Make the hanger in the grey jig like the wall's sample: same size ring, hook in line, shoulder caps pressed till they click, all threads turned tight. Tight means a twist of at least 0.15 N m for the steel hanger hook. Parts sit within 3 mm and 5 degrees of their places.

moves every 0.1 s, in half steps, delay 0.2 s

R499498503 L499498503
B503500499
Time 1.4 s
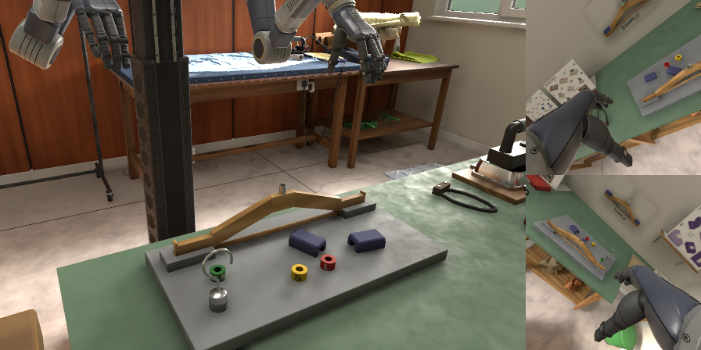C525 R425536449500600500560500420096t515488623i521606624m504606625r487607622l472604602e362538501 L545545483500600500440500580096t515512623i521394624m504394625r487393622l472396602e502542557

B510500497
R503500501 L503500501 B520499495
B530498492
B539498490
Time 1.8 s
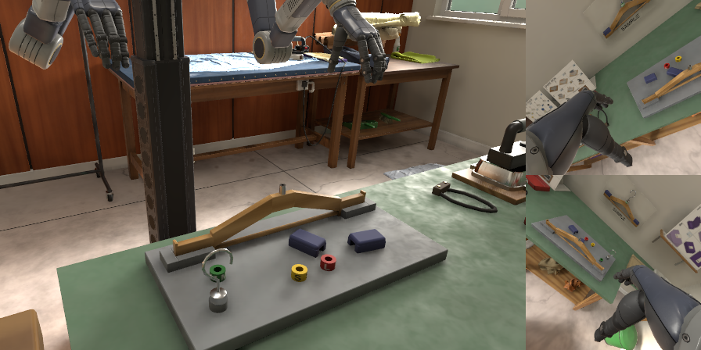C525 R425536447501600500559500420096t515488623i521606624m504606625r487607622l472604602e363538500 L546545481500600500440500580096t515512623i521394624m504394625r487393622l472396602e503542556

B546498488
B550497487
B552497486
B553497486
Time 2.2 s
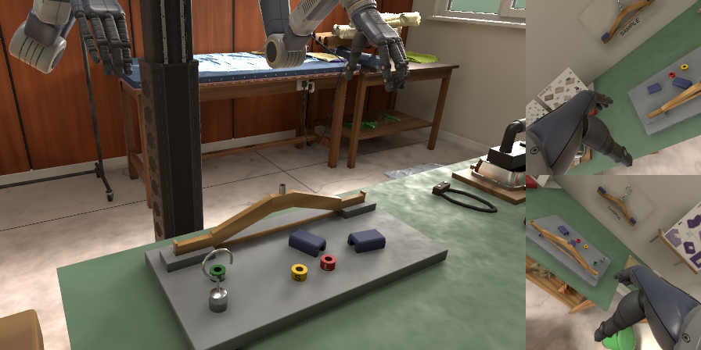C525 R433536429500600500556500417096t515488623i521606624m504606625r487607622l472604602e372538484 L554545458500600500443500582096t515512623i521394624m504394625r487393622l472396602e514542534

B551497487
B547497488
B542498489
B535498491
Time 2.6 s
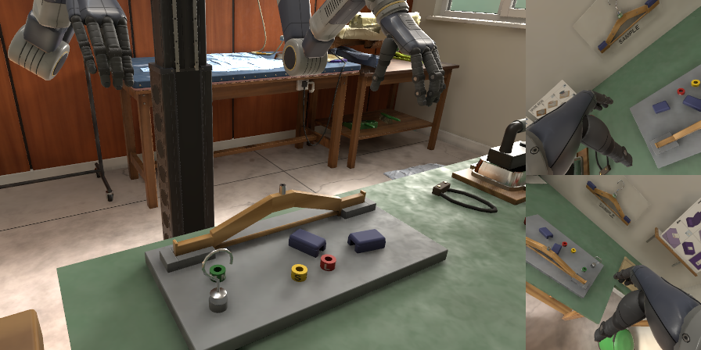C525 R438536413500600500553500416096t515488623i521606624m504606625r487607622l472604602e379538471 L561545437500600500446500584096t515512623i521394624m504394625r487393622l472396602e522542518

B526499493
B516499496
hold
hold
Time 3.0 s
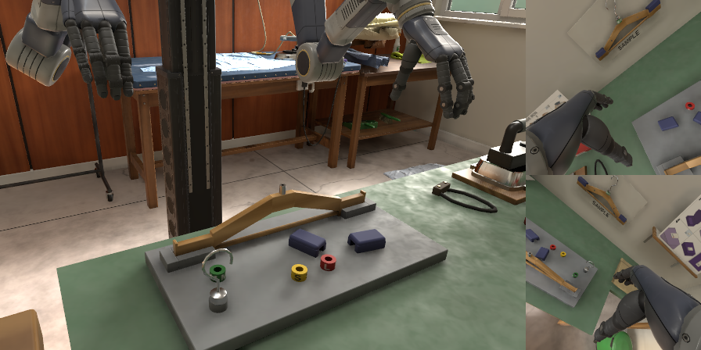C525 R442536400500600501551500414096t515488623i521606624m504606625r487607622l472604602e384538460 L565546422500600501449499586096t515512623i521394624m504394625r487393622l472396602e529542502

hold
L501500502
hold
hold
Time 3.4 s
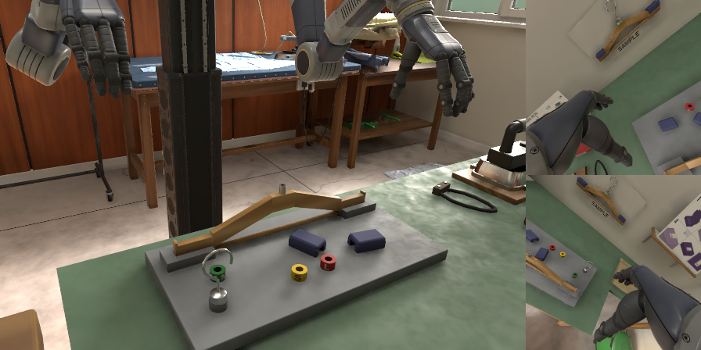C525 R441536401501600500551500414096t515488623i521606624m504606625r487607622l472604602e385538459 L565545423500600500449500586096t515512623i521394624m504394625r487393622l472396602e530542501

hold
hold
hold
hold
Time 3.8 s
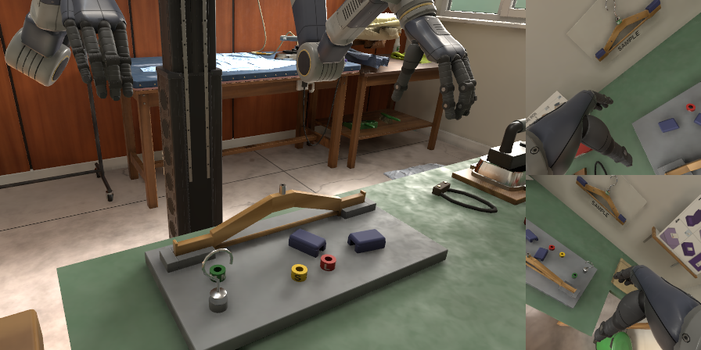C525 R442536400500600500551500414096t515488623i521606624m504606625r487607622l472604602e385538459 L565545422500600500449500586096t515512623i521394624m504394625r487393622l472396602e530542500

R501500502 L501500502
R501506502e499506498 L501508502e501506497
R501518502e499518498 L501518502e501518497
R501530502e499532496 L501530502e501532497
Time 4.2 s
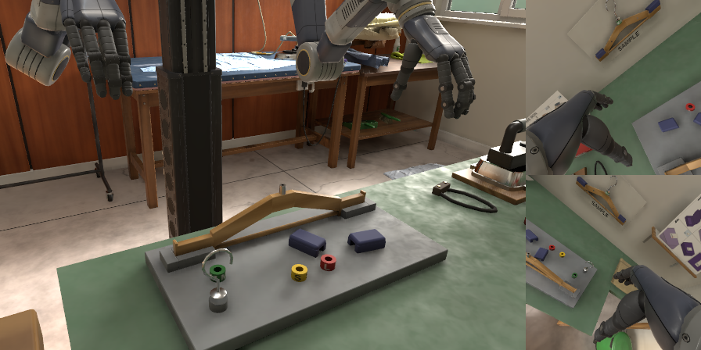C525 R442536401500600500551500414096t515488623i521606624m504606625r487607622l472604602e385538459 L565545422500600500449500586096t515512623i521394624m504394625r487393622l472396602e530542500

R499540503e502542499 L501540502e500540500
R499550503e504548507 L499550503e499544503
R501552504e506548511 L499552504e497544505
R501544504e504544505 L501546504e499542503
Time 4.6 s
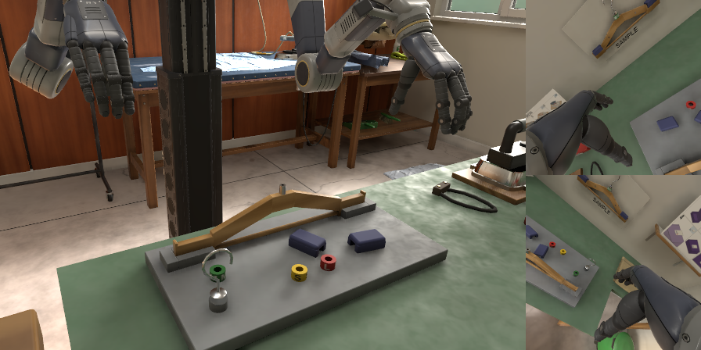C525 R442546400500600500551500414096t515488623i521606624m504606625r487607622l472604602e386547460 L565555422500600500449500586096t515512623i521394624m504394625r487393622l472396602e530551501

R501536502e499538496 L501536502e501538497
R499536503e498538494 L501536502e501538497
R499538503e499540496 L499538503e501540497
R501540502e499540498 L499540503e502542499
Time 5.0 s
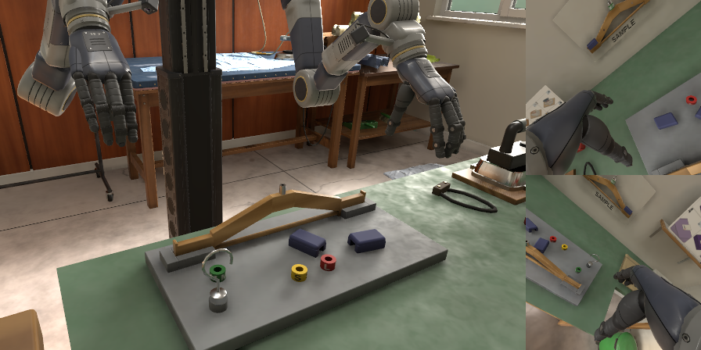C525 R442554400500600500551500414096t515488623i521606624m504606625r487607622l472604602e386554461 L565563422500600500449500586096t515512623i521394624m504394625r487393622l472396602e529558501

R501540504e499540498 L501538502e502540499
R499538504e499540498 L501538504e501540497
R499538503e499540498 L501540504e499540498
R501538502e499540496 L499540503e499540498
